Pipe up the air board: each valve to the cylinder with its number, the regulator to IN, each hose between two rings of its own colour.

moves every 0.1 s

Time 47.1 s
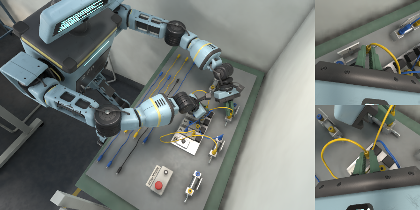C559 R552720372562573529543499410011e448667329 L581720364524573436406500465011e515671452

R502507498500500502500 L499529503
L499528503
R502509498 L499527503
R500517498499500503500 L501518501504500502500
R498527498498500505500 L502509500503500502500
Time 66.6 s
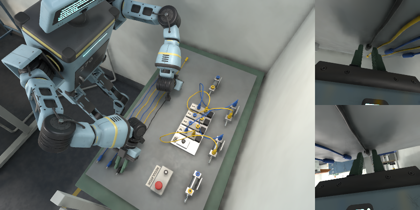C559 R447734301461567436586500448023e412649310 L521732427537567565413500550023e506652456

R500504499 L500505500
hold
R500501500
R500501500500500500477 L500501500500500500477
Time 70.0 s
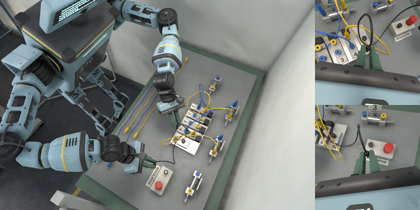C559 R488710300566575495493499400011e376654297 L514708341528574440409500457011e504654450

L500504497
R500500500
hold
hold
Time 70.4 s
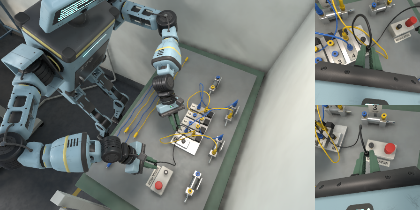C559 R489711300568574495492500400011e377655297 L514709340529574439410500457011e504655450

hold
hold
R508502498 L506502494
R516505495 L512505487500499499500
R521510493e520501503 L515510483
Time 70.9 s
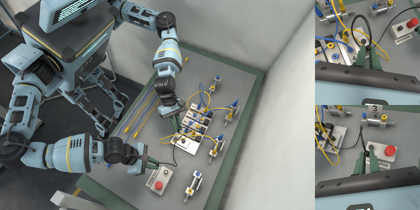C559 R492712299567574495492500400011e380655298 L517710338529574439410500457011e502657447

R521512491e523501504 L516512483
R517512493 L513513487499500500500
R511512496 L508511491
R504510498 L503510496
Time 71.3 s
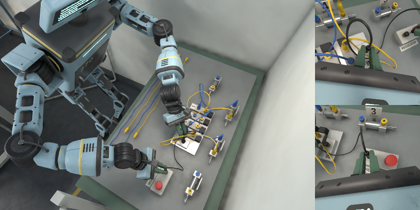C559 R499717296567574495492500400011e388657299 L522716332529573439410500457011e498662441

R501507499 L501507498
R500507500 L500508500
R500508500 L500508500501500500500
R499508500500501501500 L500507501
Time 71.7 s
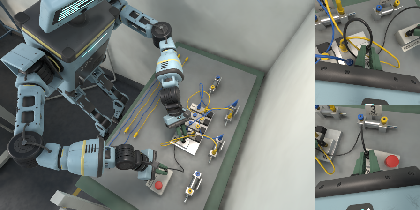C559 R500719296568573495492500400011e389658299 L522718331530573438410500457011e498664440

R498510500 L500509502
R499512500 L502510501
R500514501501500503500 L503512500502500501500
R501515499 L501512499
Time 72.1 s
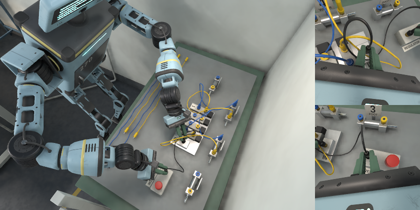C559 R500720296568573494491500400011e389659299 L522719332530572438410500457011e497665440

R501515498 L500512499
R500515498 L500513500
R500515499 L501513500503500502500
hold
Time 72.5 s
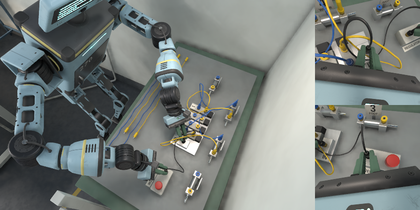C559 R500720296568573494492500400011e389659299 L522719332530572438410500457011e497665440

hold
R501513499 L500521501504500502500
R502511498 L500528502
R503509498 L500531502
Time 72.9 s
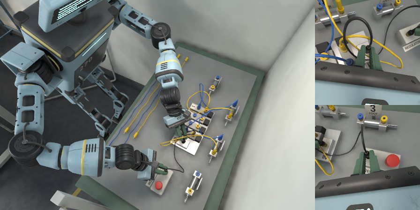C559 R500720296568573494491500400011e389659299 L522720332530572438410500457011e497666440

R503508498500500502500 L499529502505500503500
L499527503
R502509498 L500523503
R501517499501500502500 L501514501504500502500
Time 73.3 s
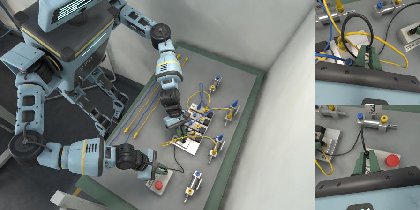C559 R500720296568574494492500400011e389659299 L522721331530572437410500457011e497666440

R499524499501500503500 L502505500503499502500
R498528499 L502502499502499501500
R497528500 L502501499
R496527500501500506500 L503500499501500501500
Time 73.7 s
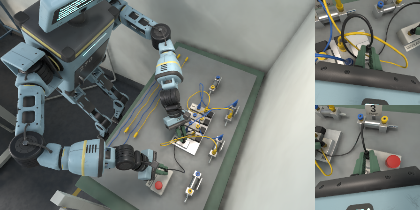C559 R500721296569572494492500400011e389660299 L522721331530573438410500457011e497666440

R496524500
R497513500501500505500 L502497499500500500500
R498502500500500503500 L501494500
R498499500500500502500 L500493500
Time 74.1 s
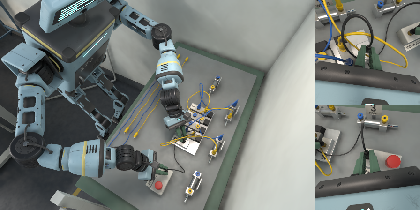C559 R500721296569573495492500400011e388660299 L522721331529573439410500457011e497666440

hold
hold
R498499500500501501512 L500493500499500499512
Le501493501
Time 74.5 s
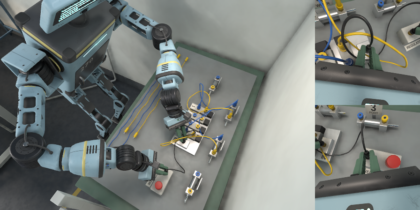C559 R500721296568573495492500400018e389660299 L522721331529574439410500457011e497665440

Re500497500
hold
R498495501 L499498505
R490484503 L497485513
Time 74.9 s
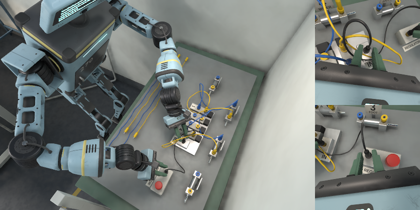C559 R499720296567574494491500400023e388659299 L522718332530573438410500457023e498663441

R484472508499498502500 L496474527502501500500
R483466515497496507500 L499469541507503500500
R486469521495494510500e497478501 L503472551511505500500
R486480526494494510500e501479502 L506481558512506500500
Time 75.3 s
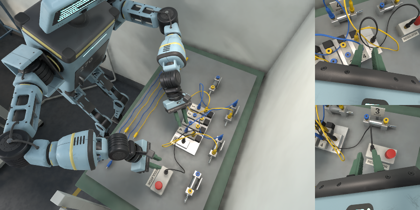C559 R493707302562578494497495400023e383651298 L522706348528578444408505460023e506652455

R486489525493492513500 L506490557515507500500
R487496520492490518500 L505497550520508500500
R488499516490488520500 L503500545523510500500
R488501515489488521500 L504503547525511500500e500485510
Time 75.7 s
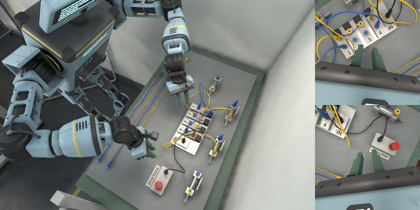C559 R487704311543590491514484402023e389644301 L524703370524590463405514474023e510644467

R488500517489488521500 L505503553525512500500e501486511
R487499519489488521500e516490508 L506502558525512500500e501487515
R486500519489488521500e528485515 L507502561525511500500
R486501520489488522500 L506501560525511500500
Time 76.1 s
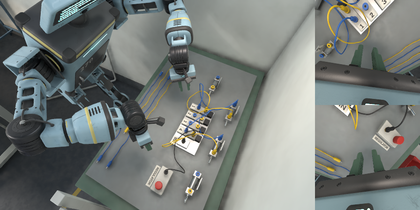C559 R481704319516597481538477410023e400639306 L527704394521598493402520496023e510639473

R488499519489488521500 L507499560525511500500
R486502519489488521500 L507502561525511500500
R487501517489488521500 L507501557525511499500
R488502516489488521500 L507501554525511499500
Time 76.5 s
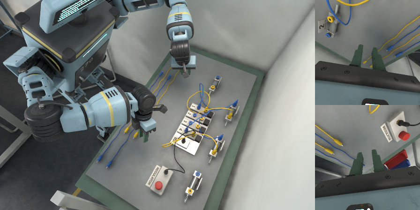C559 R475704327490593466561478424023e413634314 L529703419523594524404519520023e510635480

R489503514489488521500 L506502548525511499500
R490503513489488521500 L506503543525511500500e498494499
R489507516490490518500 L507506546521509500500
R488513522492492514500 L508513555516507499500
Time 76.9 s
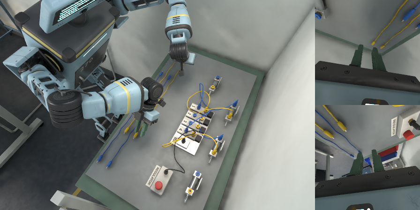C559 R471706333472581448578488439023e425633324 L532704439530581551409510539023e510633483

R487520525494493512500 L507521561513506499500
R488526524494493511500 L507525556512505500500
R490528519495494510500 L506526546511504500500
R493524512496496508500 L505522533509504500500
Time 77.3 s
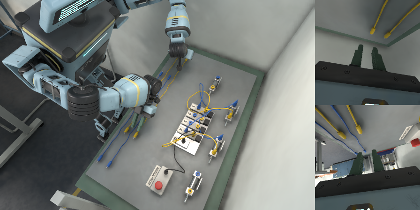C559 R465716343465570438585497448023e434640332 L535715463535570562412502547023e511638495

R496516507497497505500e511510512 L503514521506503500500
Re506502508
L499501502
hold
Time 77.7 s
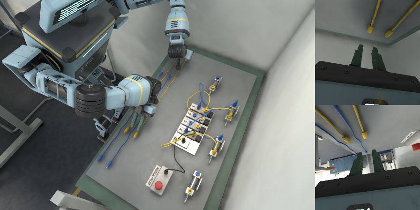C559 R464720345463567435587499450023e437642336 L536718468537567564413500550023e512640497

R500501500
hold
hold
hold
hold
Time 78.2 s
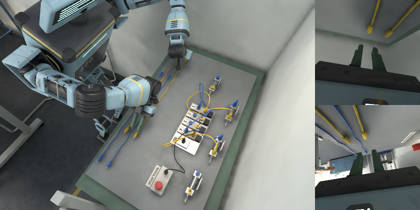C559 R464720345463567435587500450023e437642335 L536718468537567564413500550023e512640497

R500508498 L501508500
R499516497 L502516501
R499522496 L502522502e503510494
R499523495500501500500 L502523503
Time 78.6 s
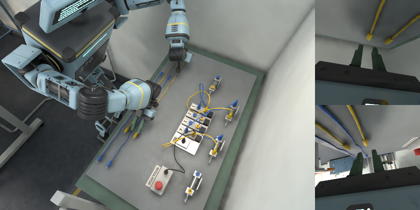C559 R464727344463567435587500450023e438646335 L537725469537567565413500550023e512643496

R498522496 L502522503e503517499
R498518497 L501519502e503521502
R499512498 L501512502e502515502
R500508499 L502507501
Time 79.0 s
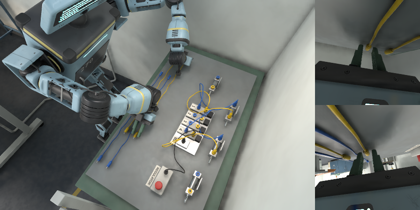C559 R463734342463567436586500449023e438651335 L538732470537567565413500550023e513649496

L500505501
hold
hold
R500502499501500500477 L500501500500500500477
hold
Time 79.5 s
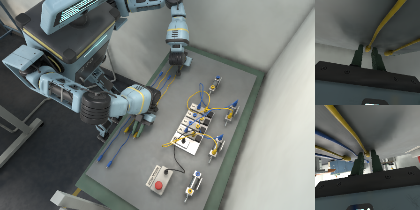C559 R463734342462567436586500449013e438652335 L537733470537567564413500550015e514650496

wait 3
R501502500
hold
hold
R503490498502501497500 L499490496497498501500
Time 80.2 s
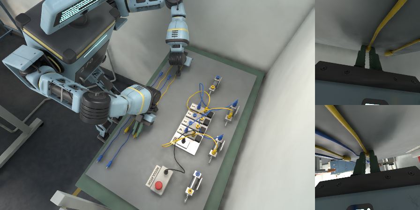C559 R463734342462567436586500449011e438652335 L537733470537567564413500550011e514650496

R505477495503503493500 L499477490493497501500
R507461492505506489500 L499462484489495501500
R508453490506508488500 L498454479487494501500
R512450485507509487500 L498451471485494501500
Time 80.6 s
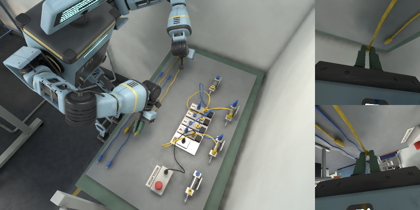C559 R467717338469577445580491441011e431641328 L537716462531578554410507542011e512643501

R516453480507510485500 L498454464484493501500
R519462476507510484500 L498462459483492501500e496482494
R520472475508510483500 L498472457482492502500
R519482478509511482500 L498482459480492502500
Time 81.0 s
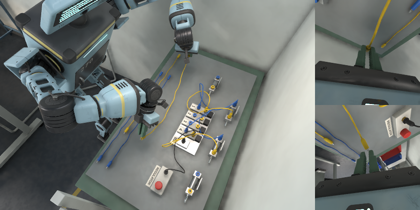C559 R475702328482589459566480428002e419633319 L536701444524591535405514529011e510635500

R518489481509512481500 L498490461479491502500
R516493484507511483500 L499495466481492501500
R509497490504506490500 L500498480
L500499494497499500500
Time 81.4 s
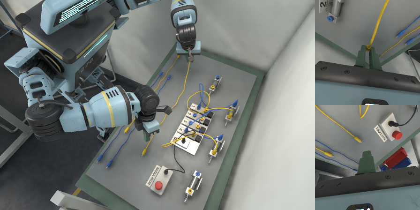C559 R480699323495595469552476418000e412634314 L535698433521596517403518517011e510636499

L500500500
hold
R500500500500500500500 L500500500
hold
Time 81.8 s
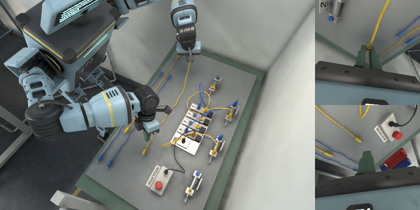C559 R480699323495595469552476418000e412634314 L535698433521596517403518517011e510636499

R499501500499499502523
R496502501497495506500
R494502501494492511500
R494502500492489515500
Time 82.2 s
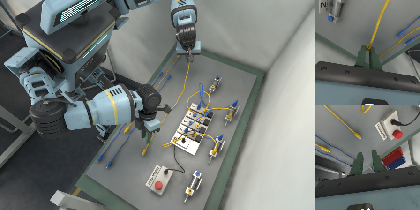C559 R478700323488592462562477425023e414634315 L535698433521596517403518517011e510636499

R495502500491487517500
R495503499490486519500
R494505499490486519500
R495508499490486519500
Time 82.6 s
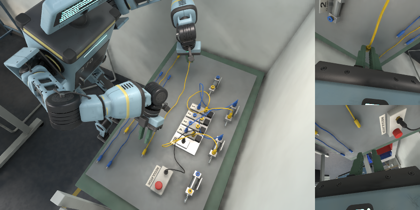C559 R476702323473580446581488442023e423634322 L535698433521596517403518517011e510636499

R495518499491487517500
R495534500493490514500
R496540500495493510500
R498535500496496506500
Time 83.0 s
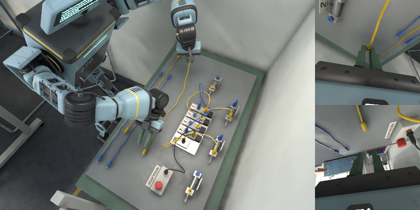C559 R474715323467568434589499455023e430641327 L535698433521596517403518517011e510636499

R499523501498498503500
hold
R500502500
hold
hold
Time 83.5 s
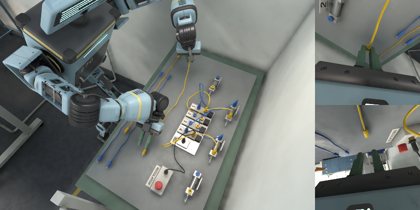C559 R474720323467567433590500456023e432645328 L535698433521596517403518517011e510636499

hold
hold
R500499500
hold
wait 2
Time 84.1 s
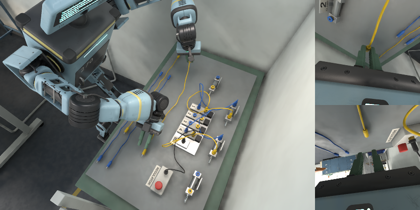C559 R474719323467567433590500456023e432645328 L535698433521596517403518517011e510636499

R500508499
R501516498
R502521497
R502523497e505512504
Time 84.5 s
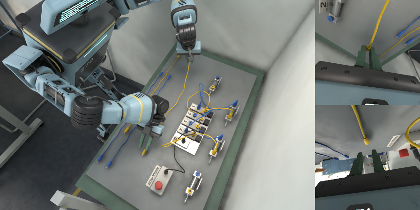C559 R474726322467567433590500456023e433649329 L535698433521596517403518517011e510636499

R501522498
R500518498
R500513498
R500508499
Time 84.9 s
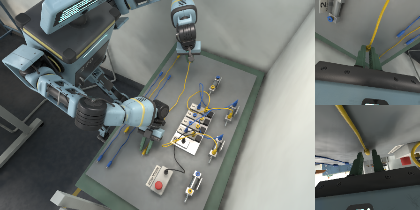C559 R475733321467567433590500456023e435653330 L535698433521596517403518517011e510636499

R500505500
hold
hold
R500500500500500499477
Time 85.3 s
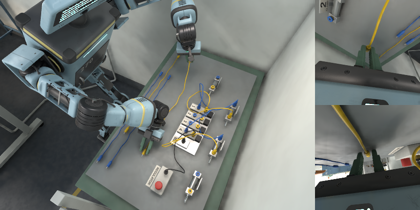C559 R474734321467567433590500456020e435654330 L535698433521596517403518517011e510636499

hold
hold
hold
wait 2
R501487498502502497500 L500500497499500500500
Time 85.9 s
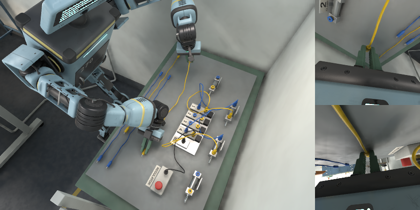C559 R474734321468567434590499456011e435654330 L535698433521596517403518517011e510636499

R503473497504504494500 L500500493498499500500
R505459495505507490500 L499499489498499500500
R507450493507509487500 L499499485497499500500
R512445487508511484500 L499499476496498500500
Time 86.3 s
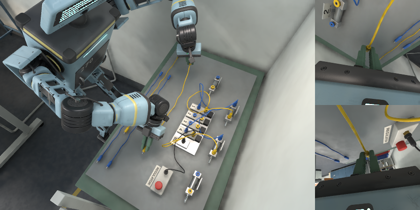C559 R477715318473578443583489445011e428643324 L535698427520597513403518514011e511636496

R516447483509512482500 L499500468495498501500
R516462484510512481500 L499500467492497501500
R515477486510512481500 L499500471488495501500
R515488488510513481500 L499499473485494501500
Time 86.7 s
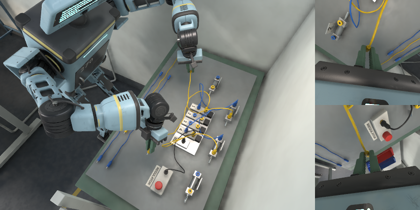C559 R484700312488591460566477429011e418636317 L535698414518598501402518506011e511638489

R515491488510513480500e481499487 L499499473484494501500
R515494487510512480500 L499500472484493501500
R516495485510513480500 L499500470484493501500e501504498
R517497484510513480500 L499498468484494501500
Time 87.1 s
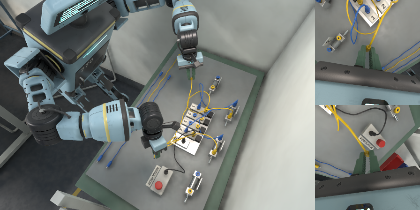C559 R490698307507596473546473415011e411637312 L534698403518597482402517493011e512641489

R518500483510513480500 L499499467484494501500
R518501484510512480500 L499500468484493501500
R518501484510512480500 L500500469484493501500
R516502485510513480500 L499501471485494501500
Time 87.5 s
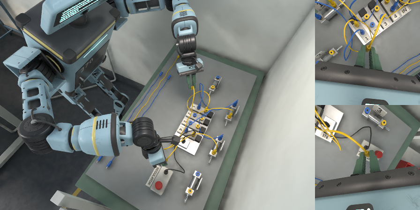C559 R499698299534593484517478404011e404642307 L534698387519589459403511479011e513645486

R516502486510513480500 L500502473485494501500
R516503485510512481500 L500503472485494501500
R517506483510511482500 L500505469485494501500
R520515477508510484500 L499514462488495501500
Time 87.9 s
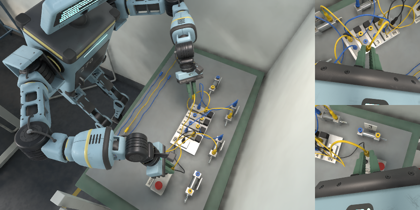C559 R506700291556582489494491401011e399649303 L534700374522579442405504469011e513650483

R522524474507509486500 L499523457491496501500e497515468
R519527478505507489500 L499524463494497500500e496514471
R513522485503505491500 L500520476495498500500
R506514493502503495500 L500513489
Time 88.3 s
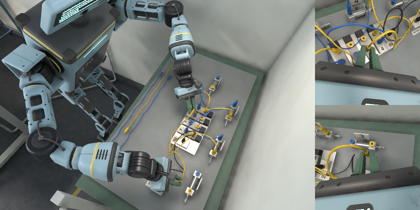C559 R513710283567574489484500401011e402658303 L533709360523574437406500465011e512657471

hold
hold
hold
hold
